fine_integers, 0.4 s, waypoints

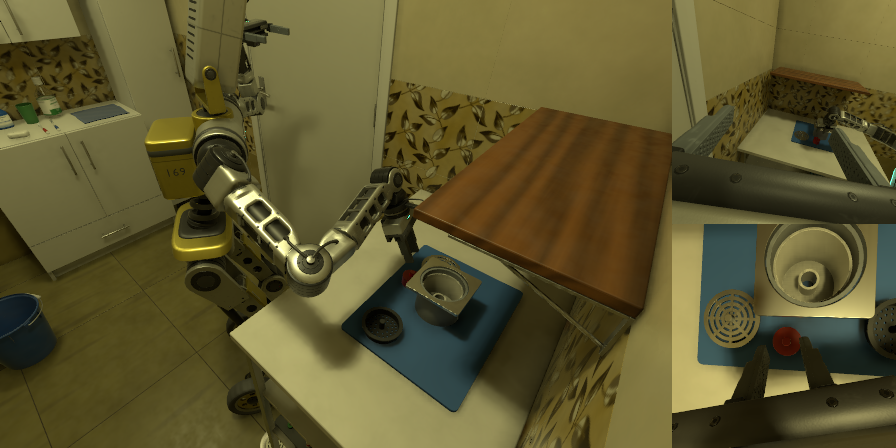R 480 -349 933, 31 -29 -91, -67 -74 0, 36. L 250 309 1346, 71 -70 -7, -71 -70 -7, 110. Base. Camera 123 -913 1510, 21 77 -60, 97 -26 1
48047,-34871,93320,27237,-10514,6045,3574,25037,30883,134587,18232,-8345,17537,11000,0,0,0

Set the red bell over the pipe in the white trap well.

47885,-34401,91400,26779,-10891,6511,3574,25043,30863,134594,18234,-8346,17539,11000,1,0,0
